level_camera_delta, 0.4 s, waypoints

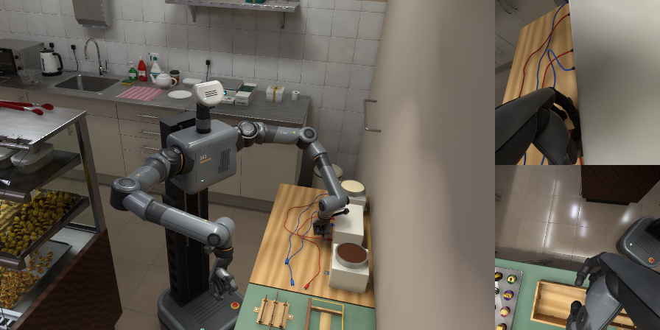R -29 1003 890, 49 58 -65, -55 78 28, 13, tips 17 26 108, 26 67 109, 6 44 75, -13 40 67. L 403 1219 1440, 9 92 -39, 21 -40 -89, 0, tips 16 -37 107, 25 -54 110, 6 -44 65, -14 -43 58. Base. Camera 1254, 2 49 87, 100 -3 0

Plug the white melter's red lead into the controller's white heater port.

R501500500500500500501t500500500i500499500m500500500r500500500 L504499499498500495500t502495498i499507496m500499499r500500499 B500500500
